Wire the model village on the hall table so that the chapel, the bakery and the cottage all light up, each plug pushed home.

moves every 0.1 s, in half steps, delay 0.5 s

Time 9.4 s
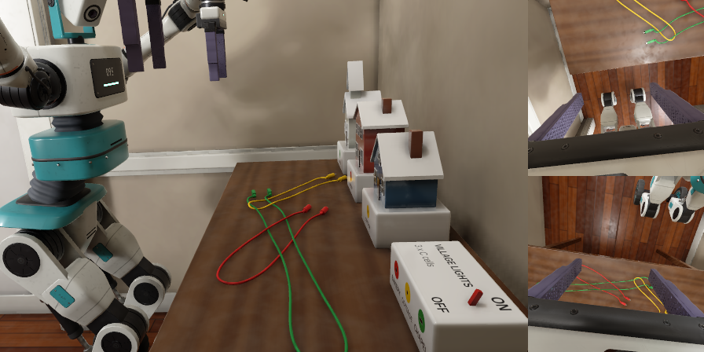C516 R448503459500600500507500600128e379458436 L471514551500600500494500400128e442467617

hold
B503500496
B511500485
B521499471
R503502497 L503502497 B531499457
R501502496 B540498445
B546498437
B550497431
L500500498 B552497429
R498500500 B551496430
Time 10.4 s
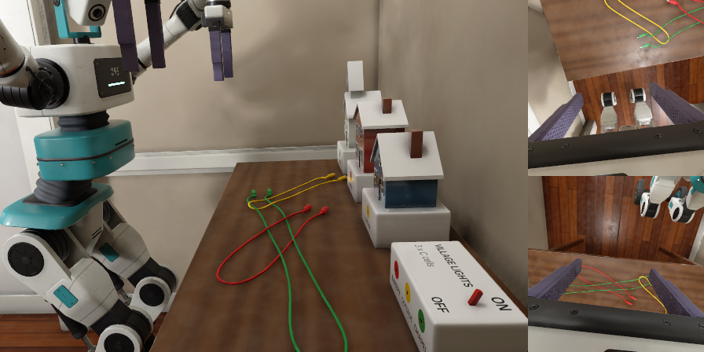C516 R448503453500600500513500599128e379458435 L477514544500600500488500401128e449467613

B547497434
R498500500 B542497440
B535498450
B527499463
R500498502 L500500502 B517500477
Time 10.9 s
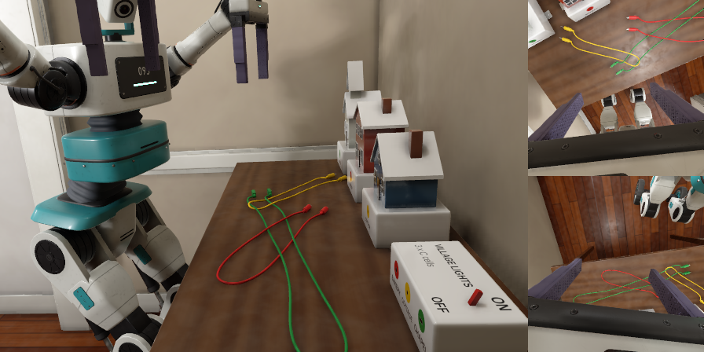C516 R446503429500600500537500593128e374458429 L497514509500600500463500407128e486467585

hold
R501498502 L499498504 B500500506
L499498504 B499500521
B500500535
R504502501 L504502501 B501500548
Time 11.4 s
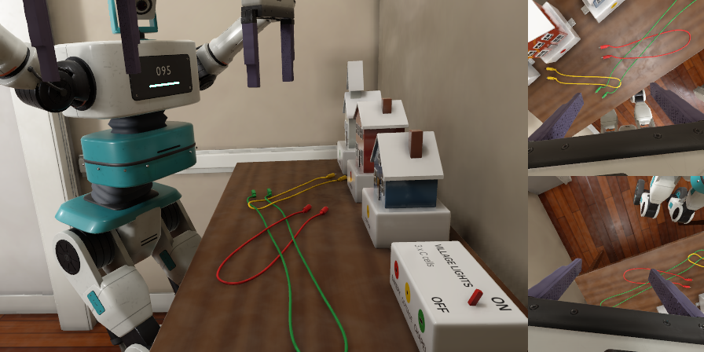C516 R440504411500600500555500584128e369458425 L505514480500600500446500416128e511467554

L501500502 B501500558
R501500502 B500500565
B500500570
B500500572
B500500570
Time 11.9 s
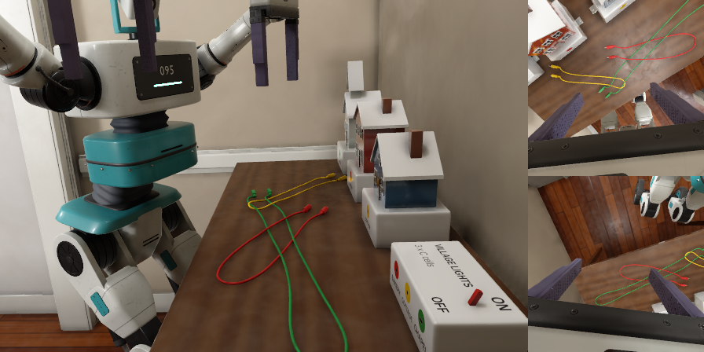C516 R449503414500600500549500587128e375458423 L510514487500600500452500412128e512467558

B500500564
B500500557
L500500500 B500500547
B500500534
B500500520
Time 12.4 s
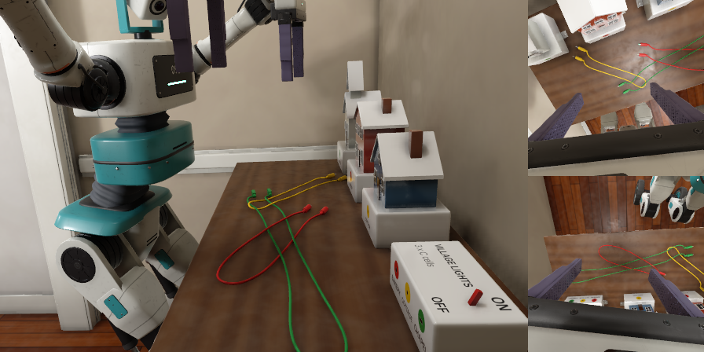C516 R480504428500600500524500597128e406458418 L519514515500600500476500403128e504467583

R499500498 L499500498
R497500497 L499500496
R499500498
hold
hold
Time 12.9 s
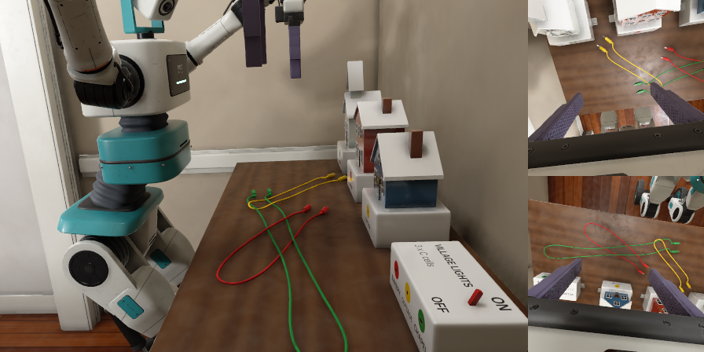C516 R499503442500600500506500600128e430458419 L521514535500600500494500400128e493467601

hold
hold
R499522494500506500494
R497546487502516499480
R495568480505526497500
R494582476507532498466
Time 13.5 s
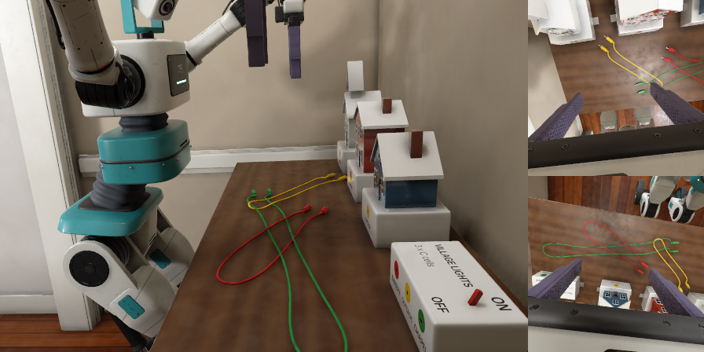C516 R499503442500600500506500600128e431458419 L521514535500600500495500400128e492467601

R495586476507534498500
R497580479507536498469
R495574478506536499500
R495570480506536499487
R496568481506536499500
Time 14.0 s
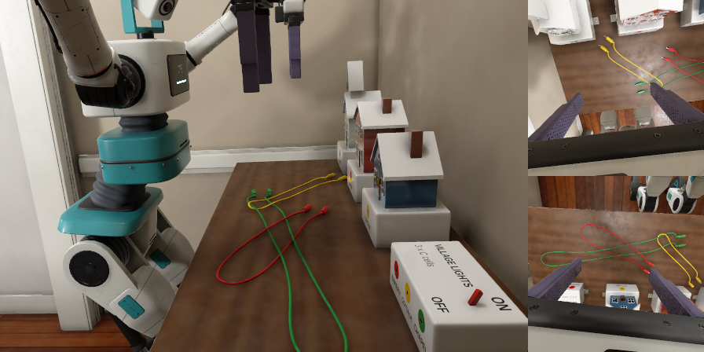C516 R498515439501600502520498598122e428462415 L521514535500600500495500400128e492467601

R496566481506534499486
R495566480506534499500
R494564482508536502486
R496562483508536502500
R499562485508536502489e487568487
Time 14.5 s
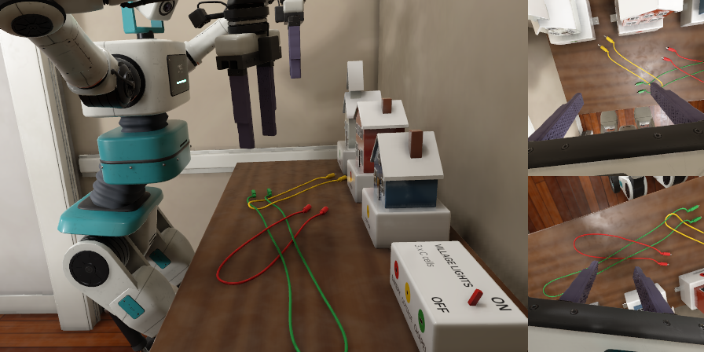C516 R497537433504600508552491585067e423477406 L521514535500600500495500400128e492467601

R503562495508534502500
R510558502508534502500
R519550517508536502500e512548495
R527542531508536502500e534602496
R533528543509534504500e549624504
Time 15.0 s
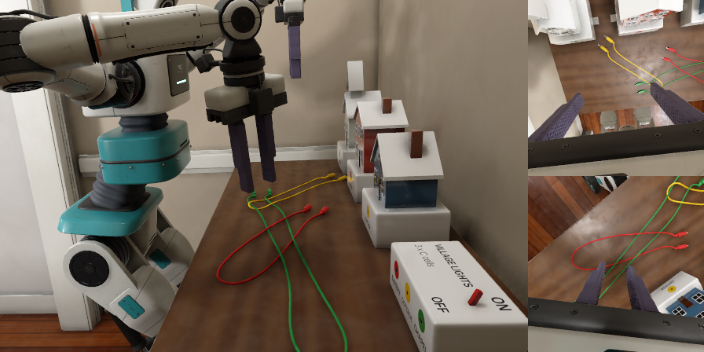C516 R496555428507599514578486561029e419495400 L521514535500600500495500400128e492467601

R538516548509534504500e556606514
R541508553507534504500e557576518
R540506555509536504500e556560522
R540506555511536505500
R540506557511534505500
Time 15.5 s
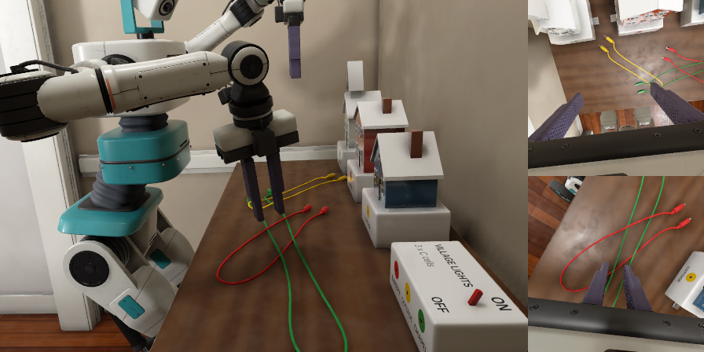C516 R501569433510598519594484530028e421511398 L521514535500600500495500400128e492467601

R541506559509534504500
R545506562511534505500
R548506565511534505500
R550506568511534505500
R548506565511530505500
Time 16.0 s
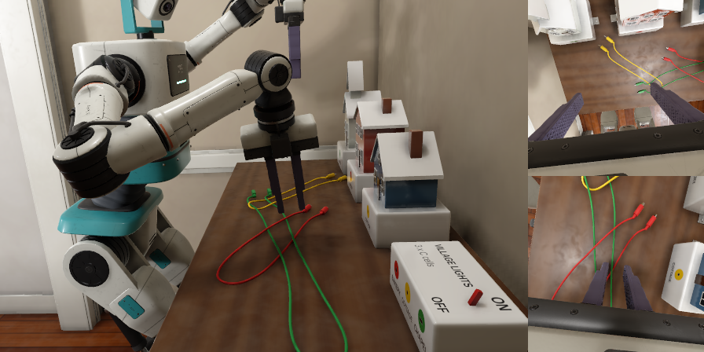C516 R511571448513596524599488496028e437533404 L521514535500600500495500400128e492467601

R543506560509526504500
R534506547507520504500
R525504533506512501500
R512500517502506500500
R503500505
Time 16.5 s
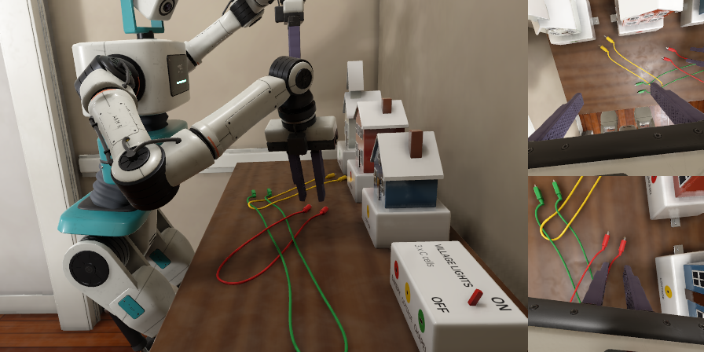C516 R524573466516594529593496464028e453542413 L521514535500600500495500400128e492467601

hold
hold
hold
R498508500
R498518501
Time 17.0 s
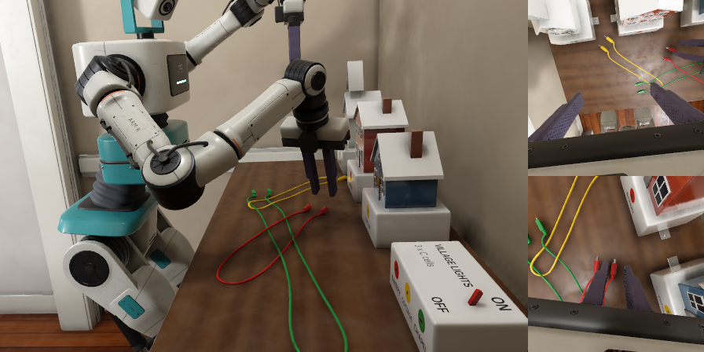C516 R531574476517594531588500452028e462545421 L521514535500600500495500400128e492467601

R498528501
R498534501
R498534500500498500500
R498530500
R498524500e489514503
R500516500
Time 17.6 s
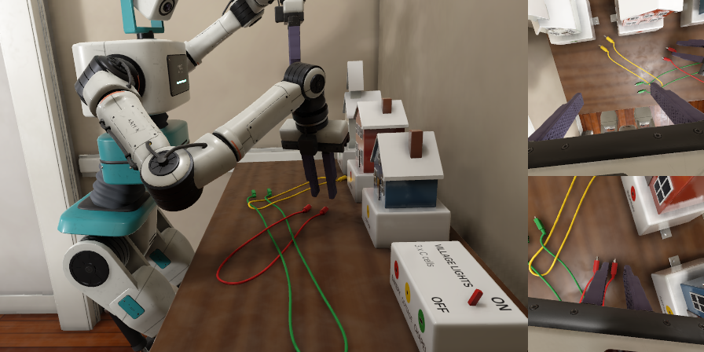C516 R531576476517594531588500452028e461546421 L521514535500600500495500400128e492467601

R500508500
hold
R500500500500500500472
hold
hold
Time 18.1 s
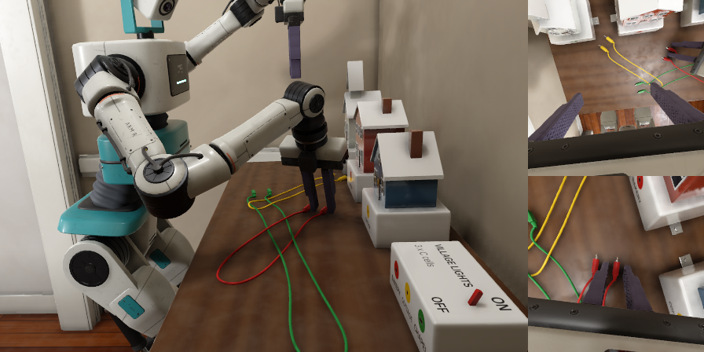C516 R530584476517593531588500453028e458549421 L521514535500600500495500400128e492467601

hold
hold
hold
R499478494500502500500
R500454482500504500500
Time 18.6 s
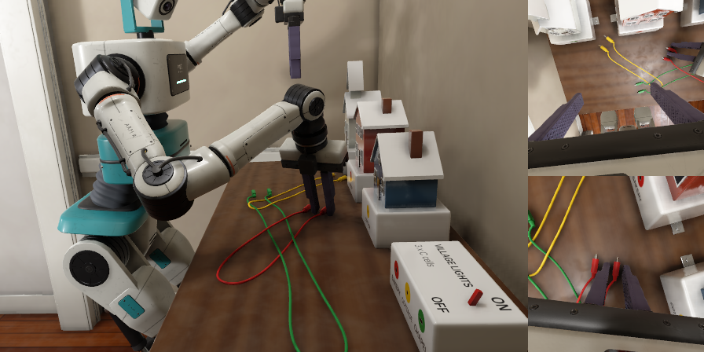C516 R530585476517593531588500453013e457549421 L521514535500600500495500400128e492467601

R499434461500514502500
R497426437497524503500e497456470
R492438416497530505500e479446458
R489456403497536505500
R489472394497540503500
R488482390495542503500
